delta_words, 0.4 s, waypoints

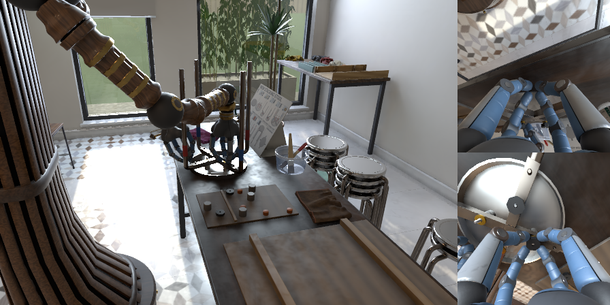R -7 616 1347, 0 100 0, 26 0 -97, 29, tips 0 -25 178, 24 -1 178, 1 23 178, -25 -1 178. L -188 650 1418, 38 92 -6, -54 27 80, 16, tips 0 18 179, 18 0 179, 0 -18 178, -17 1 179. Base. Camera 685, 0 40 92, 100 -1 0

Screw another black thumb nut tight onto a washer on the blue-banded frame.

R right 1 ccw 47 open 19t500491500i509501501m500510501r491501501 L down 3 tipaway 0 open 1t500500501i500500500m500499500r498502502 B500500500
